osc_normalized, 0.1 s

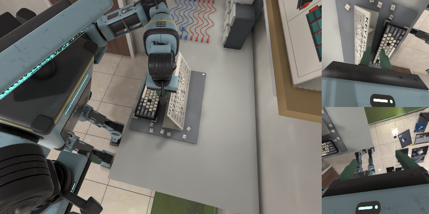R 344 -262 335, 0 0 -100, 0 -100 0, 110. L 443 130 187, 0 13 -99, -100 -5 -1, 26. Base. Camera 530 -233 770, -12 46 -88, 97 24 -1

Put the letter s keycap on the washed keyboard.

[0.000, 0.000, 0.000, 0.000, 0.000, 0.000, -1.00, 0.090, -0.038, 0.006, 0.002, -0.004, -0.226, 0.53, 0.000, 0.000, 0.000]
